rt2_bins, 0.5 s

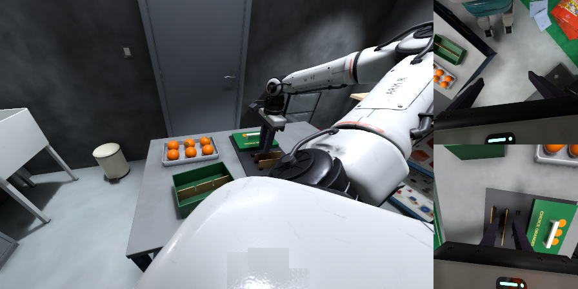R 148 -633 89, 1 0 -100, 58 -81 0, 38. L 438 47 440, 0 0 -100, 0 100 0, 128. Base. Head -64 35. Camera 108 -79 476, 35 -73 -58, -90 -43 0

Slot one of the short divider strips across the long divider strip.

0 128 128 98 128 128 128 208 128 128 128 128 128 128 0 128 128 128 128 128
